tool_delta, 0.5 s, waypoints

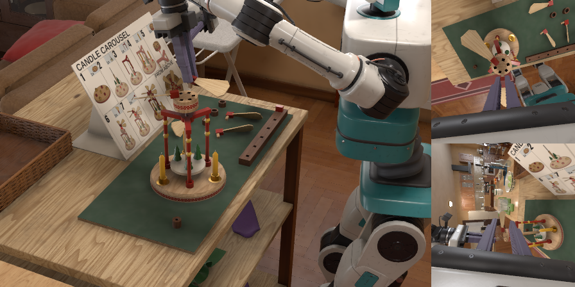R -99 786 1769, -47 27 -84, 22 96 18, 32. L -60 786 1553, 19 97 -12, 53 0 85, 11. Base. Camera 1109, 0 53 85, 100 0 0

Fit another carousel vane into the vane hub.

R500500500500500500500 L502496521511495542496
